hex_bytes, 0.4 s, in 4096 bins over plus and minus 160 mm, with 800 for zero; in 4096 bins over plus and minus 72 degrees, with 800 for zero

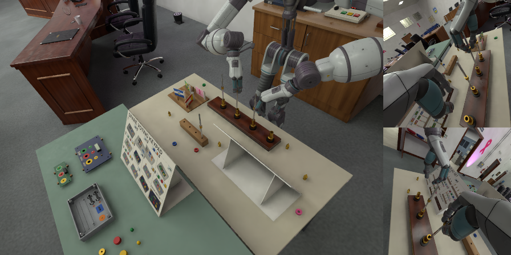R 138 773 969, -1 100 -3, -14 -3 -99, 1, tips 22 47 153, 34 72 155, 9 64 154. L 261 778 772, -1 100 0, 99 1 -14, 26, tips 22 -35 153, 34 -81 154, 9 -81 154. Base. Camera 1017, -10 73 68, 99 14 0

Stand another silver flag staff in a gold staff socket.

81980488B7E07FD801FFF7F97CC80D8038118037FF815810800800800800800800C71800800800800800800800800800800800800
